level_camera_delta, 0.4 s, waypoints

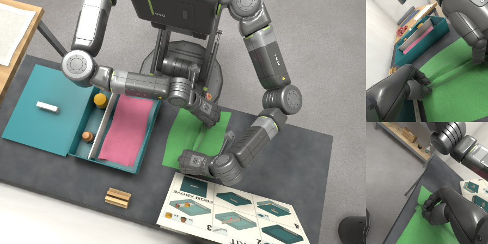R 97 967 278, 1 100 -1, 95 -1 -31, 0, tips 15 40 123, 21 55 126, 4 54 125, -13 50 122, -27 51 109. L 34 967 112, -1 100 0, 95 1 -31, 0, tips 14 -43 125, 21 -56 127, 3 -56 125, -13 -50 121, -27 -52 109. Base. Camera 982, 0 97 25, 100 0 0

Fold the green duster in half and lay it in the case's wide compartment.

R497481500501500501500t501513495i499489496m500495498r500499500l500500500 L501481498500500499501t503481493i499513495m500503498r500500500l500500500 B500500500
